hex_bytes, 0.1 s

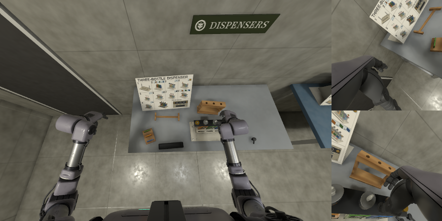R 394 755 229, 0 100 0, 33 0 94, 44, tips 15 17 124, 23 76 126, 5 76 125, -11 40 66, -27 38 59. L -411 676 168, -22 95 -23, -24 -28 -93, 96, tips 15 12 123, 26 -105 124, 5 -106 125, -16 -106 122, -40 -102 103. Base. Camera 917, 0 93 36, 100 0 0

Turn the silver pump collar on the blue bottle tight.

7607D47F78008008008EE7E97EB802800800800800800800800800800800800800800800800800800800000800800800800800800800800800800800800800800800800800800
